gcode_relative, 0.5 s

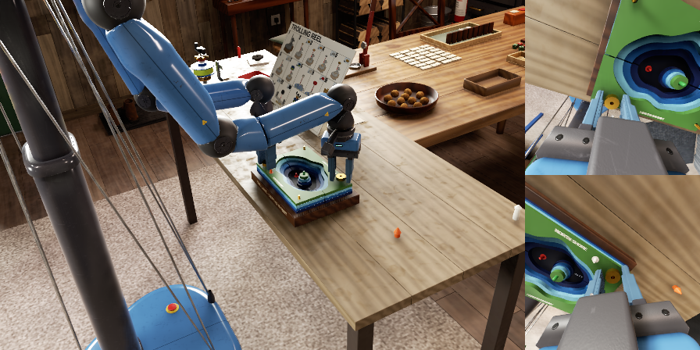R 552 -246 80, 0 1 -100, 72 -69 0, 33. L 417 -70 79, 0 0 -100, 17 -99 0, 33. Base. Camera -68 -1200 830, 32 78 -54, 90 -43 -8

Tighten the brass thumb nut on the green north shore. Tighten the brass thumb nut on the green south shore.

T1 G91 G1 X0.4 Y-0.1 Z0.2 A-0.1 B-0.4 C59.8 S33.4
T2 G91 G1 X0.6 Y-0.1 Z0.3 A0.2 B0.0 C59.8 S32.8
